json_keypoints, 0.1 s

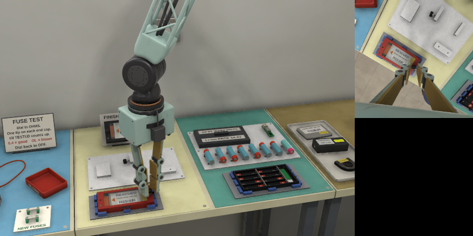R 230 -726 48, 0 0 -100, -93 37 0, 22. Base. Camera 994 -158 768, -75 -47 -48, -53 85 -1
{"arm": {"points": [229.6, -725.5, 167.6, 249.8, -733.5, 47.7, 210.4, -718.0, 47.5]}, "base": [0.0, 0.0, 0.000]}

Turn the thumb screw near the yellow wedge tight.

{"arm": {"points": [229.6, -726.5, 168.1, 250.0, -734.0, 48.2, 210.1, -719.4, 48.1]}}
